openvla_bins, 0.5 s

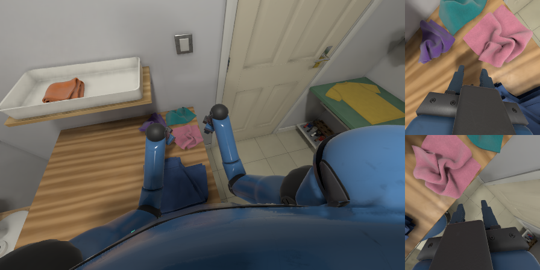R 34 -39 788, -16 25 95, 38 -88 30, 41. L -188 13 742, -5 10 99, 81 58 -2, 39. Base. Camera 1510, 0 -55 -84

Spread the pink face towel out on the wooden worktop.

87 114 148 118 106 75 99 140 104 166 105 153 188 98 128 128 128
